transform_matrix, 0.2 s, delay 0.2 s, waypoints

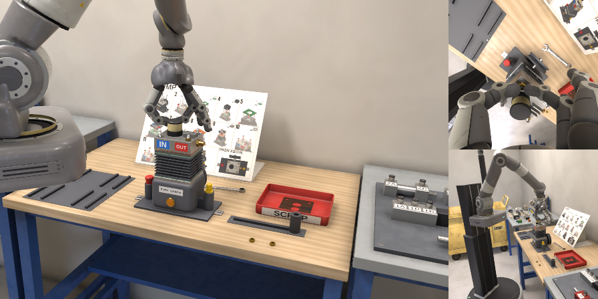R 446 263 1006, 0 0 -100, 100 -8 0, 5, tips 0 -18 158, 30 94 176, 0 11 160, -30 95 176. Base. Camera 46 -879 1354, 42 85 -33, 90 -43 4
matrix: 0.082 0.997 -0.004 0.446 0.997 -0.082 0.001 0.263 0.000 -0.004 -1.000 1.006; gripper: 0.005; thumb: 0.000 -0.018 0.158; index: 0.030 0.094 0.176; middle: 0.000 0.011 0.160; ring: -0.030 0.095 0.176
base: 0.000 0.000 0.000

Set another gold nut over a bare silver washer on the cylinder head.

matrix: 0.088 0.996 -0.002 0.445 0.996 -0.088 -0.004 0.263 -0.005 -0.002 -1.000 1.005; gripper: 0.010; thumb: 0.000 -0.020 0.159; middle: 0.000 0.013 0.160; ring: -0.030 0.095 0.177
